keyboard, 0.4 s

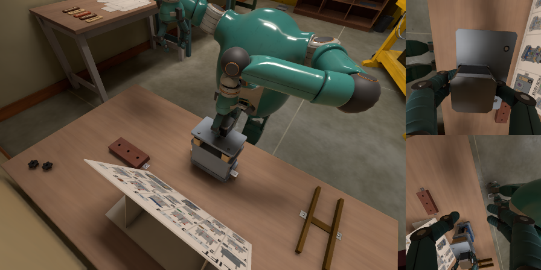R -88 344 730, 1 100 0, 73 0 68, 50, tips 0 -34 145, 12 33 147, -12 33 147. L 92 483 455, -1 100 -1, -57 -1 -82, 48, tips 0 32 145, 12 -33 146, -12 -33 146. Base. Camera 682, 4 75 66, 100 -6 0

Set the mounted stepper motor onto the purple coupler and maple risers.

R> x1 L> f3 x15
